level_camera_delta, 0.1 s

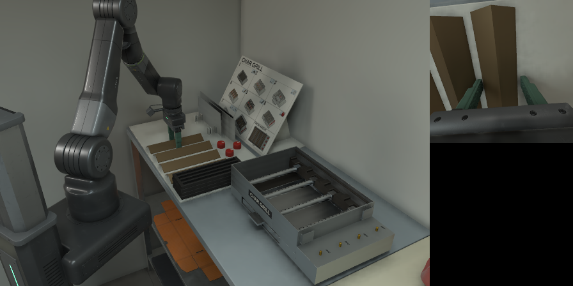R -171 723 1326, 0 100 0, -44 0 90, 67. Base. Camera 1603, -1 48 87, 100 2 0

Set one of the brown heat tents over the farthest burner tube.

R500501500500500500462 B500500500
